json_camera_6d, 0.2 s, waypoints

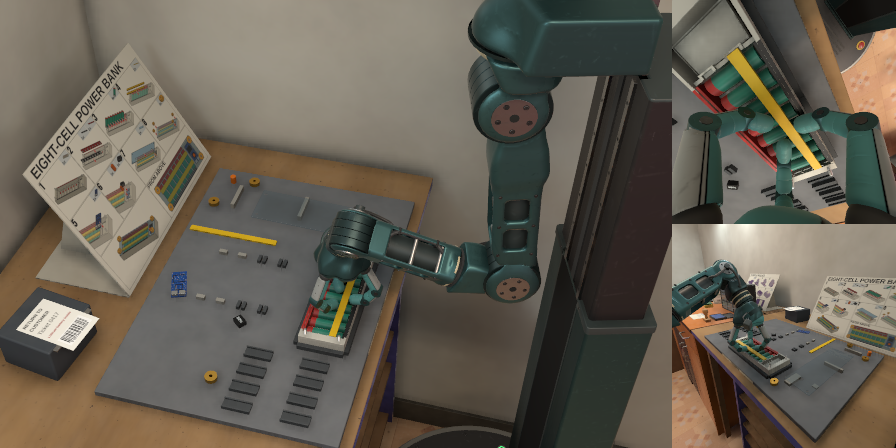R 11 137 1656, 0 73 68, 23 66 -71, 27, tips 0 -22 137, 19 11 136, -19 11 137. Base. Camera 1267, 0 -73 -68
{"arm": {"position": [0.011, 0.137, 1.656], "rotation": [0.972, -0.163, 0.169, 0.234, 0.662, -0.712], "gripper": 0.027, "thumb": [0.000, -0.022, 0.137], "index": [0.019, 0.011, 0.136], "middle": [-0.019, 0.011, 0.137]}, "base": [0.000, 0.000, 0.000]}

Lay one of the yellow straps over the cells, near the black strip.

{"arm": {"position": [0.014, 0.131, 1.650], "rotation": [0.972, -0.162, 0.169, 0.234, 0.663, -0.711], "gripper": 0.029, "thumb": [0.000, -0.022, 0.136], "index": [0.021, 0.013, 0.138], "middle": [-0.018, 0.011, 0.137]}, "base": [0.000, 0.000, 0.000]}
